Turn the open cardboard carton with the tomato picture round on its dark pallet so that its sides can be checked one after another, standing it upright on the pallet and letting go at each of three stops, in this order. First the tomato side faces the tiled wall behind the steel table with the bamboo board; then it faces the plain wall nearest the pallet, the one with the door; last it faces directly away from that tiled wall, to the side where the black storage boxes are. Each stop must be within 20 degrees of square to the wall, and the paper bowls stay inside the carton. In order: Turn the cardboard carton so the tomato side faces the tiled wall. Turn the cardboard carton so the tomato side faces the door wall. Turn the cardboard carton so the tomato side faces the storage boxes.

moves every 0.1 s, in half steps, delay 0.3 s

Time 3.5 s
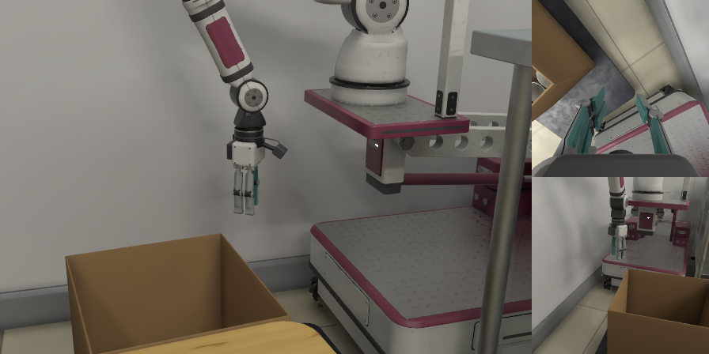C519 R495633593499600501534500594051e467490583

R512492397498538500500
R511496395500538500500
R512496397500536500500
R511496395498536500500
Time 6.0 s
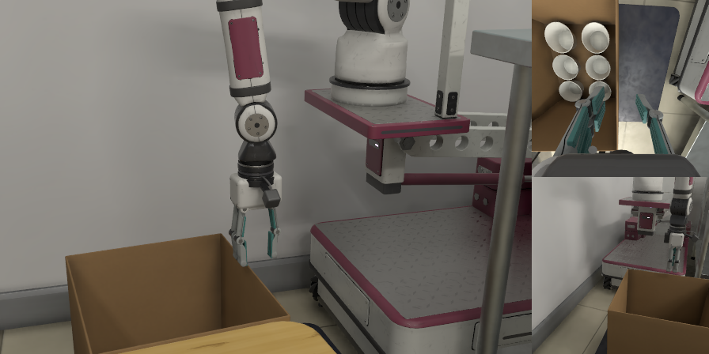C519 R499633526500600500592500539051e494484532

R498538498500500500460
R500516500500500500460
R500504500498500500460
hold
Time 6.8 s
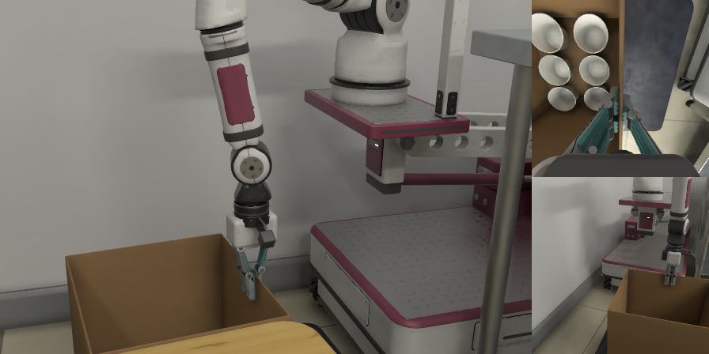C519 R498649526500600500592500539004e488501530

hold
hold
R502496498
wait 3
R501494510500492500500
R502494520500484500500
R498496530500476500500
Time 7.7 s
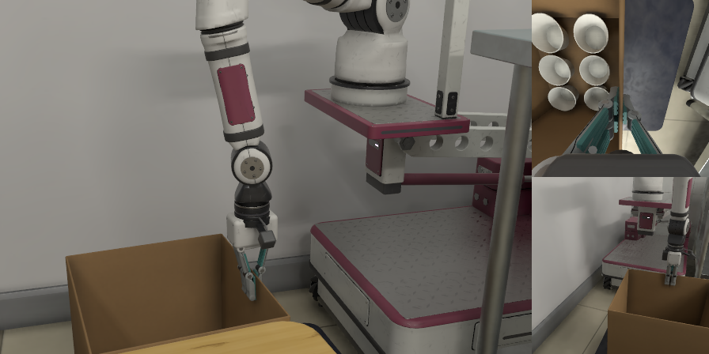C519 R498649525500600500592500539004e488501530

R497496536500470500500
R491494543500466500500
R490494543500464500500
R483496542500462502500
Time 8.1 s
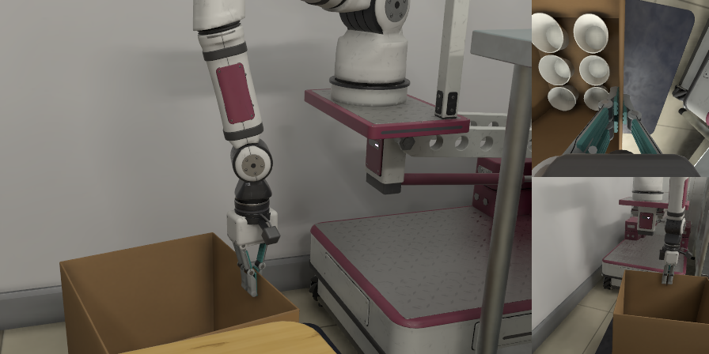C519 R498649530500600500586500551004e486501532

R479496538500462502500
R475496536500464500500
R471496533500464500500
R466494529500464500500
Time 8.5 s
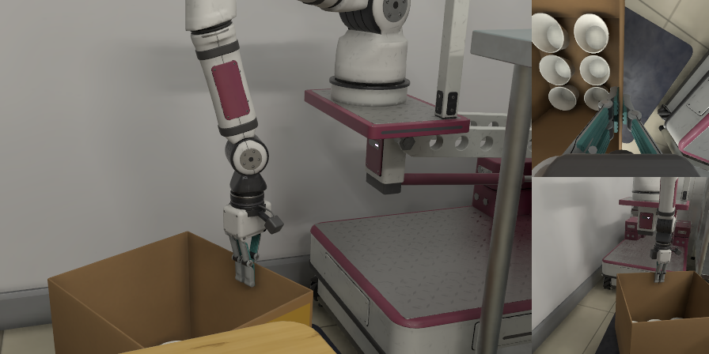C519 R495649539500600500568500574004e482501537

R464494525500464500500
R460496521500464502500
R453496518498462502500
R451494514500464502500
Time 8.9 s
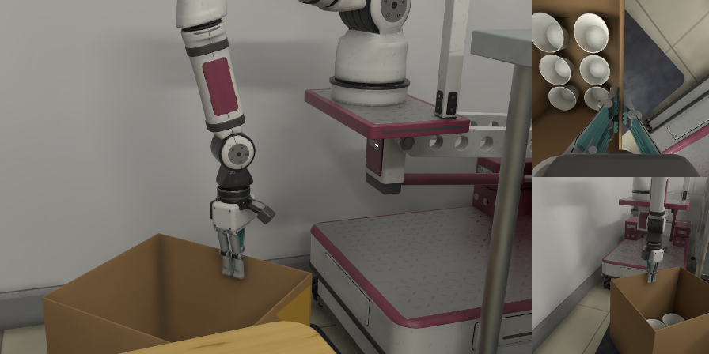C519 R488649546500600501545499589004e479500542

R451494512500464502500
R450496506500462502500
R450496504498464502500
R448494500498464502500
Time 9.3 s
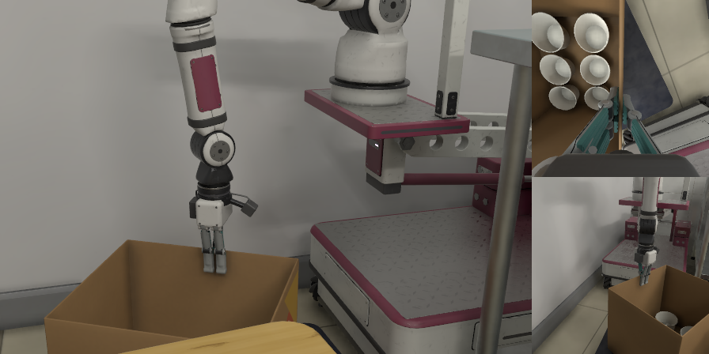C519 R476649550500600501513499599004e475500548

R450494496500464502500
R455496494500468502500
R463496493498474502500
R475494494498480502500
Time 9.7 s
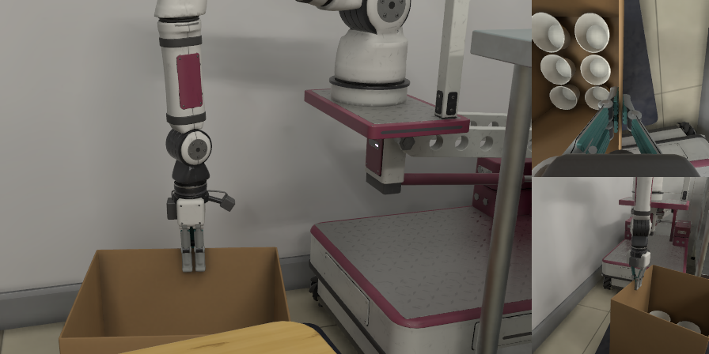C519 R466649550500600501488499599004e473500552

R486494495498486502540
R492496497500494502540
R496496500500498502540
R500496500500500502525
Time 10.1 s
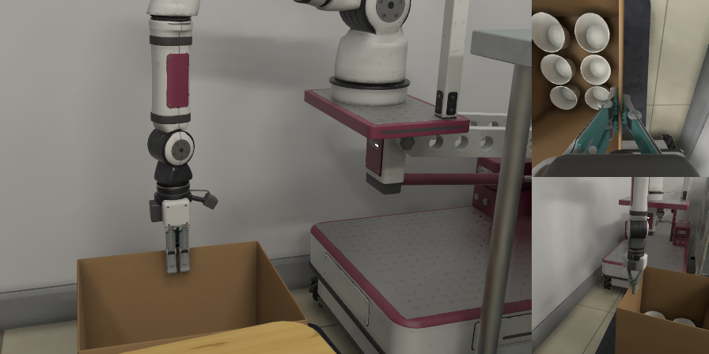C519 R459648549500600501469499595006e472501555

hold
hold
hold
hold
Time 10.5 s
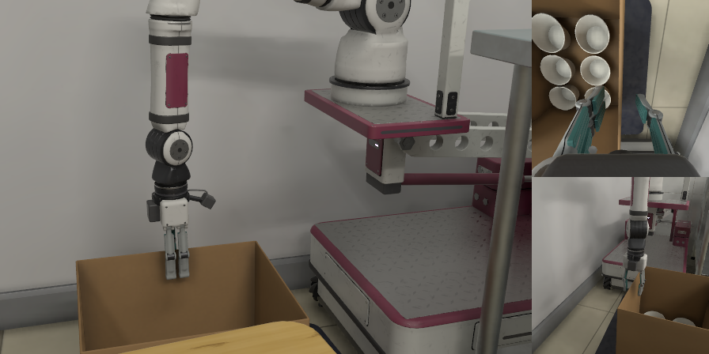C519 R458648548499600501469499595050e472500554

R504464502498508500500
R510432503500520500500
R514422505500528500500
R520434504500534498500
R524454504500536498500
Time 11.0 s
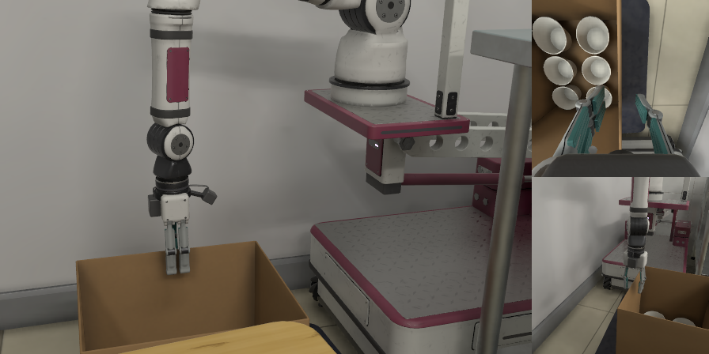C519 R459643549499600500473499596050e473498555

R528476502500536500500
R530488502500538500500
R532494499500536500500
R536496495500536500500
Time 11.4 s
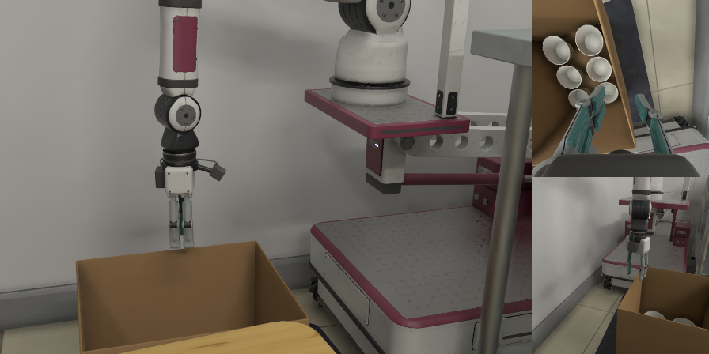C519 R464632549500600500499500600050e477485556

R538496493502536500500
R537496491502536500500
R541496489500536498500
R543496484500536500500
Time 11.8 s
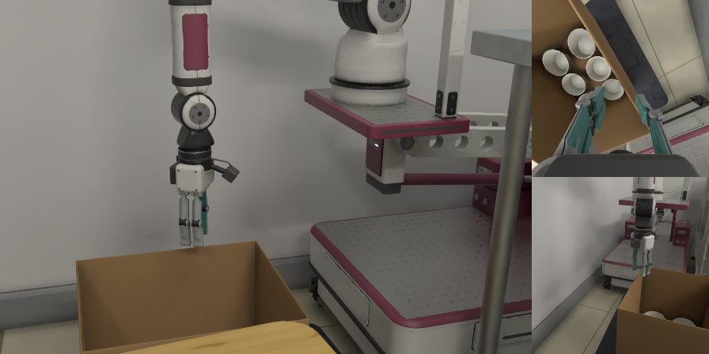C519 R471631549499600500527500596050e479483553

R547496480500536500500
R548496476500538500500
R548496472500538500500
R552496468500536500500
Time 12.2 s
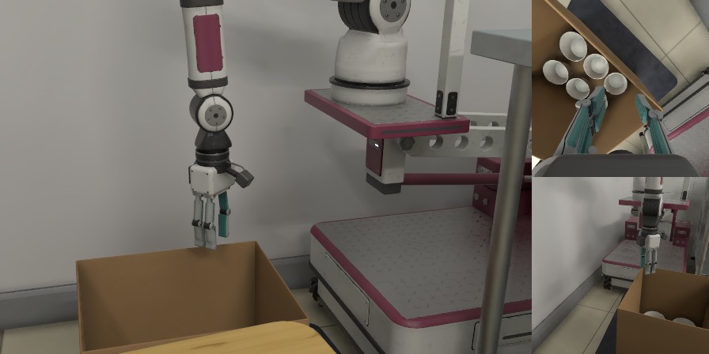C519 R480631546500600501552500585050e482482548

R553496463500536498500e525502464
R555496461500536498500
R557496457500536500500
R558496451500536500500
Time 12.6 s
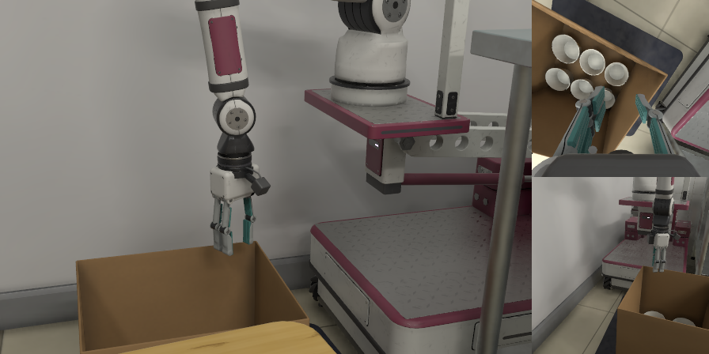C519 R492631538500600500577500564050e488482540

R562496447500534500500
R552496454500530500500
R541496462500522500500
R522496478500512500500
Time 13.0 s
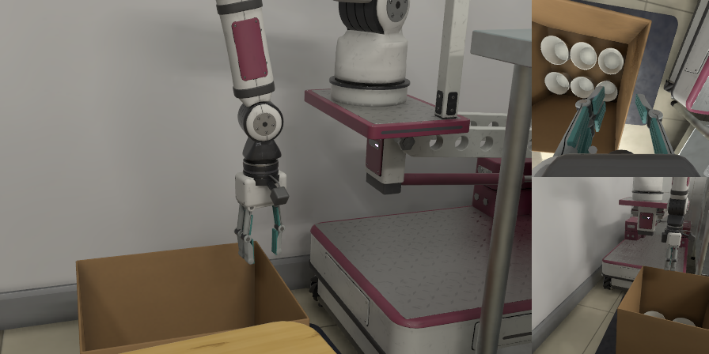C519 R504631529500600500590500543050e494482533

R507496493
hold
hold
R498534500
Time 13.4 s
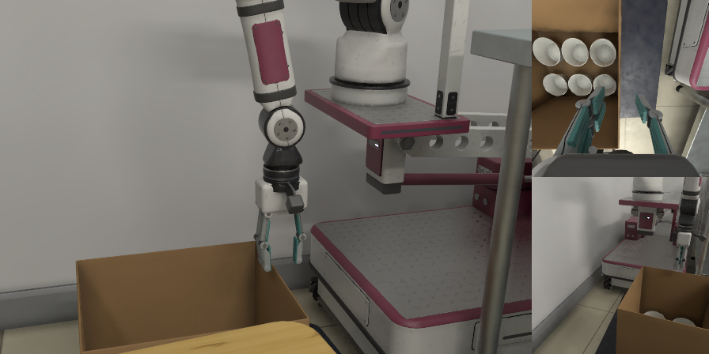C519 R511631522500600500595500530050e501483526

R498572500498502500500
R502576500
R500558500500500500460
R500536500500500500460
R502516502498500500460
